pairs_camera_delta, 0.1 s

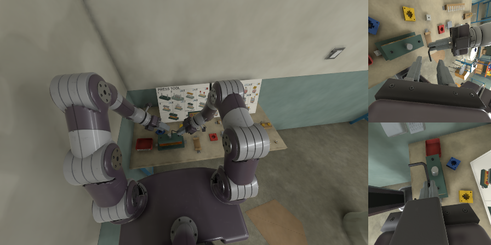R -31 64 791, -70 48 53, -12 -81 57, 5. L -112 33 710, 62 38 69, 76 -6 -65, 40. Camera 887, 0 -57 -82

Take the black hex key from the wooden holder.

R: position x=-5 y=+0 z=-1 rotation rx=+0.7 ry=-1.3 rz=+0.2 grip=-5 | L: position x=-1 y=+2 z=+15 rotation rx=-12.7 ry=-3.2 rz=-16.4
